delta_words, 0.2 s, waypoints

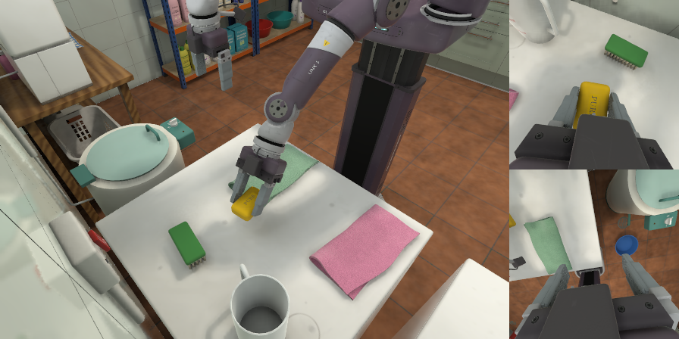R -119 395 711, 0 100 0, -69 0 72, 94. L -38 555 429, -37 80 -48, -79 1 61, 52. Camera 637, -3 72 69, 100 4 0

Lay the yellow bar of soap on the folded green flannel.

R near 1 tipaway 0 L right 22 up 1 away 44 cw 3 close 6
